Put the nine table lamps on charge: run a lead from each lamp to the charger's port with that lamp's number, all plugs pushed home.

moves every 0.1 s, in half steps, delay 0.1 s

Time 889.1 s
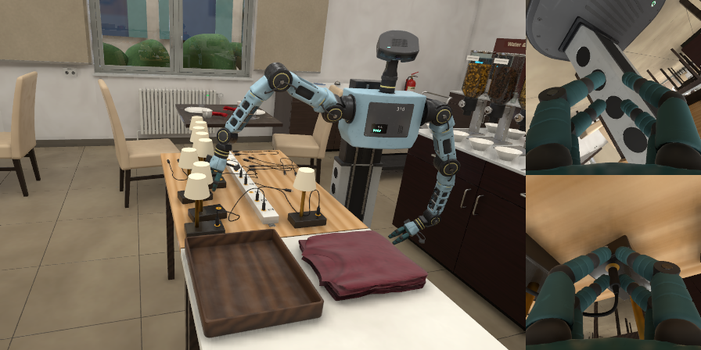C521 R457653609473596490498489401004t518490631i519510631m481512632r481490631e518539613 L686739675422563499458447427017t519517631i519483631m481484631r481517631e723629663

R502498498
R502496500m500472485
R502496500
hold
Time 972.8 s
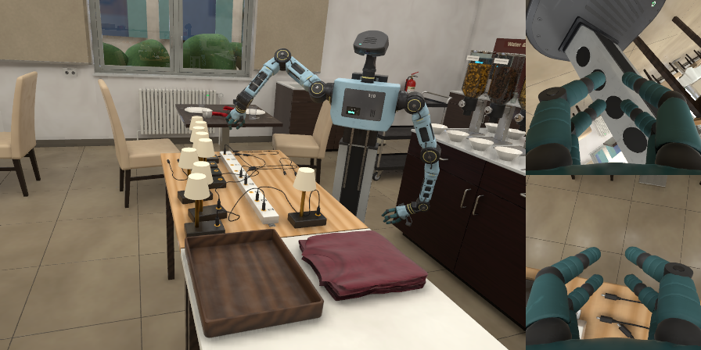C521 R467630780466577553584500554026t518479631i519521631m481521631r481479631e530534782 L695739733431563535429447455017t519517631i519483631m481484631r481517631e722629705

R519534474514452514500
R519532474514452514500
R519532474512450516500
R519530474512450516500e488516500
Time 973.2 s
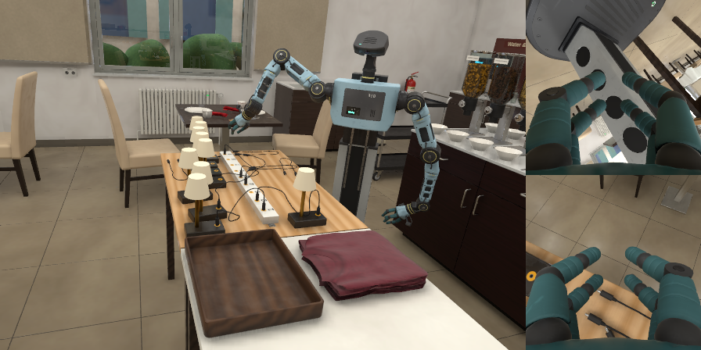C521 R469635776449570549570500572026t518479631i519521631m481521631r481479631e529534780 L695739733431563535429447455017t519517631i519483631m481484631r481517631e722629705

R519528476510450517500
R519526478510452517500
R519526480508452519500
R516524482508452519500
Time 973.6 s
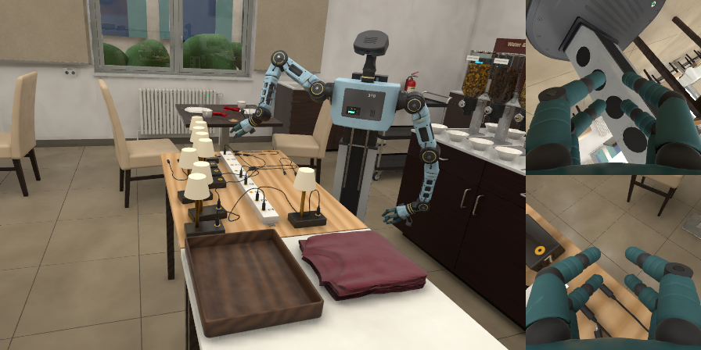C521 R472640772429561536545500589026t518479631i519521631m481521631r481479631e526537780 L695739733431563535429447455017t519517631i519483631m481484631r481517631e722629705

R516520484505450521500
R514518486505450521500
R511516489503450521500
R511514493503452523500
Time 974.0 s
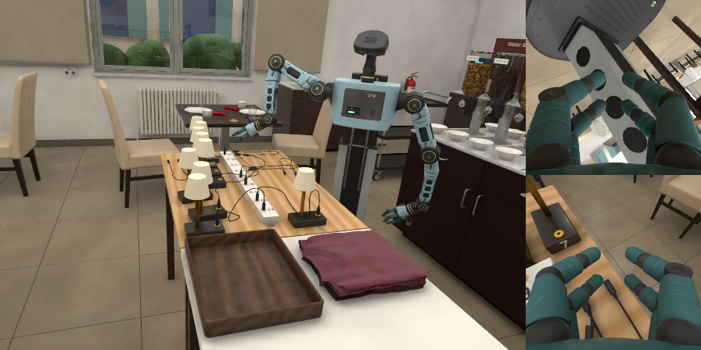C521 R474643770417553520523500597026t518479631i519521631m481521631r481479631e524540779 L695739733431563535429447455017t519517631i519483631m481484631r481517631e722629705

R508514497501452522500
R508516499499452522500
R504520502497454520500
R503524504498458518500
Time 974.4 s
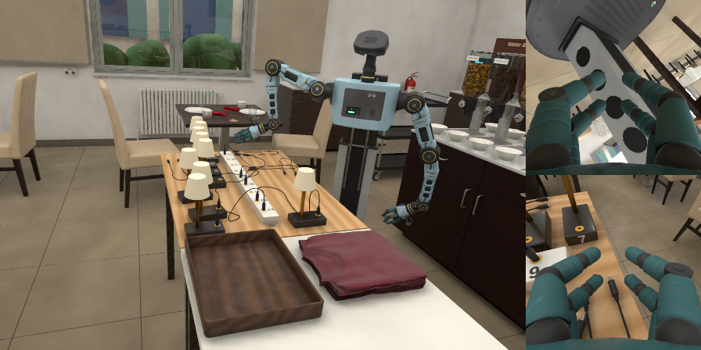C521 R475645769409541495494500600026t518479631i519521631m481521631r481479631e520548777 L695739733431563535429447455017t519517631i519483631m481484631r481517631e722629705

R501528506498464514500
R501528506499470510500
R501520504
hold
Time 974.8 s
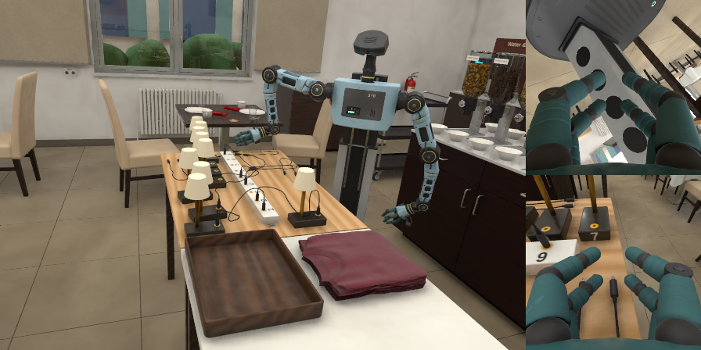C521 R474649769409533476475500597026t518479631i519521631m481521631r481479631e517556775 L695739733431563535429447455017t519517631i519483631m481484631r481517631e722629705

hold
R500500498500498500500
hold
hold
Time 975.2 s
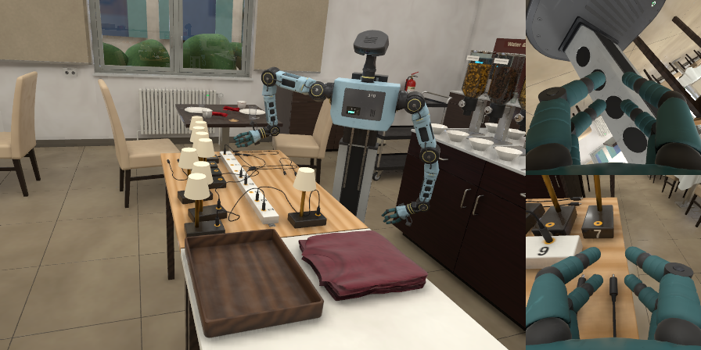C521 R474650769409533473472500596026t518479631i519521631m481521631r481479631e517557775 L695739733431563535429447455017t519517631i519483631m481484631r481517631e722629705

hold
R500516500
R500534500500498500500
R500544500
R500544500
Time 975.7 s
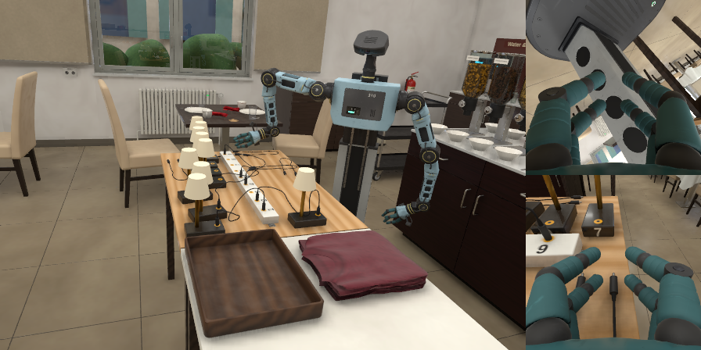C521 R474653769410533473471500596026t518479631i519521631m481521631r481479631e516561774 L695739733431563535429447455017t519517631i519483631m481484631r481517631e722629705

R502534500
R502526500
R502514500500500500500
hold
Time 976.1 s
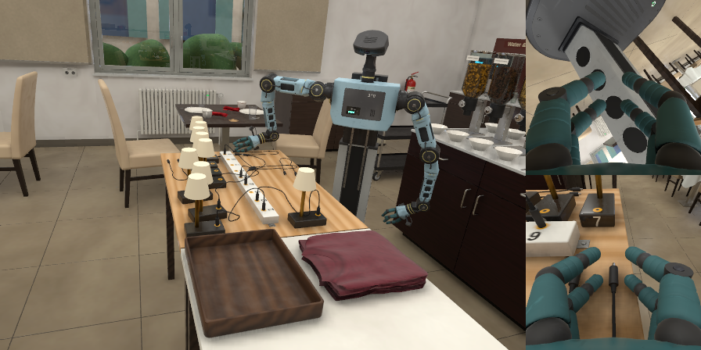C521 R474659769410533472471500596026t518479631i519521631m481521631r481479631e515566773 L695739733431563535429447455017t519517631i519483631m481484631r481517631e722629705

hold
Rt500505500i500495500m500495500r500506500
hold
Rt500505500i500495500
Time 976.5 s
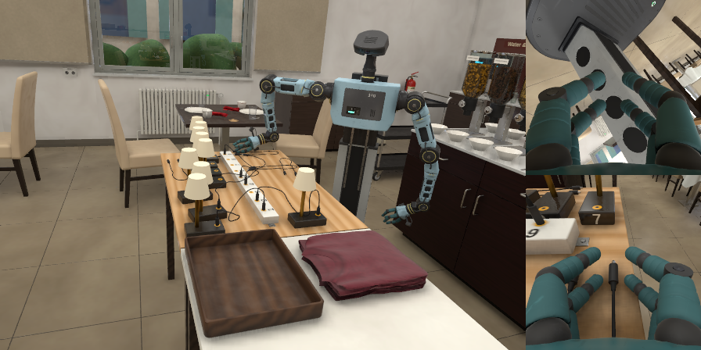C521 R474659769410533472471500596021t518481631i519519631m481519631r481481632e515566773 L695739733431563535429447455017t519517631i519483631m481484631r481517631e722629705

Rt500505500i500495500m500495500r500506499
Rt500505500i500495500m500495500r500506499
Rt500505500i500495500m500495500r500506500
Rt500505500i500495500m500495500r500505500
